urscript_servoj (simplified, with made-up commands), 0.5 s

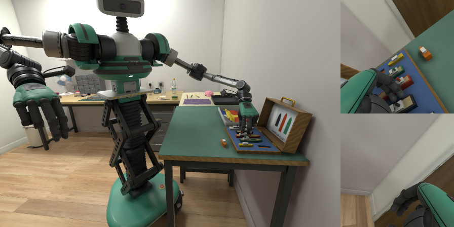R joints 68 109 -83 129 55 -24 38, 414 -396 200, 25 2 -97, 96 9 25, 21, tips 14 29 124, 24 65 125, 7 65 126, -10 40 66, -21 39 60. L joints 47 47 -50 66 91 -52 -49, 569 289 32, 0 -3 -100, -67 74 -3, 27, tips 15 -24 124, 24 -65 126, 5 -67 125, -10 -43 56, -22 -41 51. Torso joints 316. Base. Camera 845 -413 347, -72 63 -30, 67 74 -4
right: servoj([1.1861, 1.9056, -1.4535, 2.2465, 0.9556, -0.4243, 0.6651])
right: rq_move(200)
right: set_thumb([0.014, 0.029, 0.124])
right: set_index([0.024, 0.065, 0.125])
right: set_middle([0.007, 0.065, 0.126])
right: set_ring([-0.010, 0.040, 0.066])
right: set_little([-0.021, 0.039, 0.060])
left: servoj([0.8153, 0.8141, -0.8748, 1.1526, 1.5862, -0.9110, -0.8588])
left: rq_move(184)
left: set_thumb([0.015, -0.024, 0.124])
left: set_index([0.024, -0.065, 0.126])
left: set_middle([0.005, -0.067, 0.125])
left: set_ring([-0.010, -0.043, 0.056])
left: set_little([-0.022, -0.041, 0.051])
set_torso([0.316])
set_base([0.000, 0.000, 0.0000])

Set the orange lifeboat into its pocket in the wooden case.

right: servoj([1.1861, 1.9074, -1.4504, 2.2478, 0.9602, -0.4256, 0.6619])
right: set_middle([0.007, 0.065, 0.125])
right: set_ring([-0.010, 0.041, 0.066])
right: set_little([-0.021, 0.040, 0.060])
left: servoj([0.8724, 0.8809, -0.8989, 1.2511, 1.5928, -0.9527, -0.7698])
left: rq_move(183)
left: set_thumb([0.015, -0.026, 0.124])
left: set_index([0.023, -0.069, 0.126])
left: set_middle([0.006, -0.068, 0.125])
left: set_ring([-0.010, -0.041, 0.060])
left: set_little([-0.022, -0.041, 0.053])
set_torso([0.315])
set_base([0.000, 0.000, -0.0001])
